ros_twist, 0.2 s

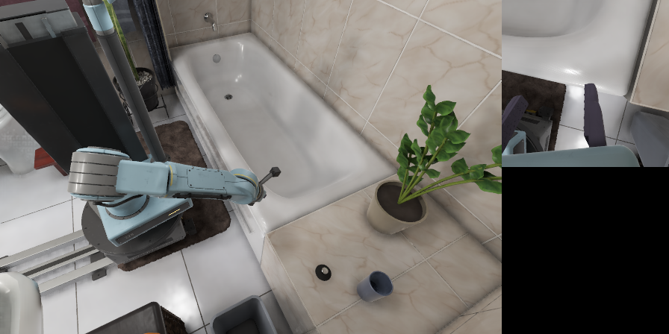R 398 404 126, -13 52 -85, 97 24 0, 72. Camera 741 111 849, -50 36 -79, 56 83 2

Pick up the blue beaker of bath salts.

twist: {linear: {x: 0.298, y: 0.026, z: 0.008}, angular: {x: 0.59, y: 0.06, z: -0.94}}
gripper: {position: 0.072}
